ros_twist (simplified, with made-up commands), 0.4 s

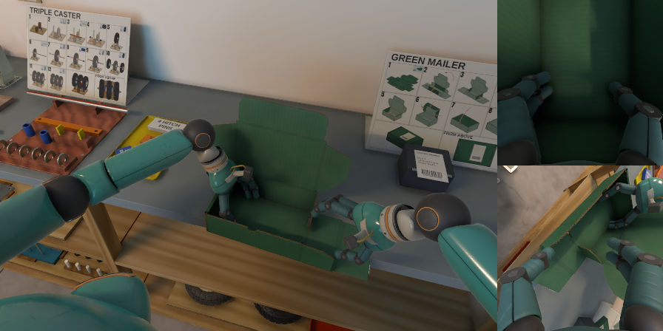R 442 -267 989, 29 57 -77, 51 59 63, 79, tips 0 -48 146, 12 47 147, -12 48 147. L 535 -54 882, -1 -45 -89, -99 13 -5, 88, tips 0 53 146, 12 -52 147, -12 -51 147. Base. Camera 3 -207 1551, 71 19 -68, 28 -96 2

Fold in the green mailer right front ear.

right_twist: {linear: {x: -0.006, y: -0.004, z: -0.030}, angular: {x: 0.08, y: 0.04, z: -0.07}}
right_gripper: {position: 0.079}
right_thumb: {thumb_x: 0.000, thumb_y: 0.000, thumb_z: 0.000}
right_index: {index_x: 0.000, index_y: 0.000, index_z: 0.000}
right_middle: {middle_x: 0.000, middle_y: 0.000, middle_z: 0.000}
left_twist: {linear: {x: 0.001, y: 0.000, z: 0.000}, angular: {x: 0.00, y: 0.00, z: 0.00}}
left_gripper: {position: 0.092}
left_thumb: {thumb_x: 0.000, thumb_y: -0.003, thumb_z: -0.003}
left_index: {index_x: 0.000, index_y: 0.000, index_z: 0.000}
left_middle: {middle_x: 0.000, middle_y: -0.003, middle_z: -0.001}
cmd_vel: {linear: {x: 0.000, y: 0.000}, angular: {z: 0.000}}
